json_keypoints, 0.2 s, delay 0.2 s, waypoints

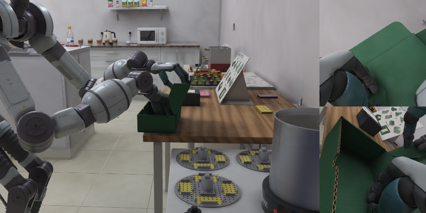R 765 -32 72, 27 -4 -96, 58 81 13, 3, tips 19 49 150, 30 70 152, 6 76 154. L 822 68 209, 56 -16 -81, -79 20 -58, 16, tips 21 -40 153, 30 -76 155, 6 -75 154. Base. Camera 798 -1400 492, -5 97 -25, 100 5 -1
{"right": {"points": [731.7, -27.9, 187.5, 758.0, -41.5, 70.6, 771.3, -22.8, 73.7], "thumb": [19.4, 49.5, 150.0], "index": [29.6, 70.3, 152.4], "middle": [6.1, 75.8, 154.0]}, "left": {"points": [754.7, 86.8, 306.3, 807.8, 71.6, 198.3, 835.9, 64.4, 219.1], "thumb": [21.5, -39.6, 152.9], "index": [30.2, -76.1, 154.7], "middle": [5.9, -75.1, 154.1]}, "base": [0.0, 0.0, 0.000]}

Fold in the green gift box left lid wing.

{"right": {"points": [735.0, -29.4, 171.7, 756.9, -48.3, 53.9, 777.2, -19.9, 58.4], "thumb": [21.5, 39.8, 153.1], "index": [30.3, 75.4, 154.1], "middle": [6.2, 75.9, 154.0]}, "left": {"points": [724.7, 94.8, 306.8, 776.7, 80.5, 198.0, 806.1, 72.6, 219.4], "thumb": [21.5, -39.5, 153.1], "index": [30.2, -76.7, 154.6], "middle": [5.9, -76.7, 154.4]}, "base": [0.5, 0.1, 0.000]}
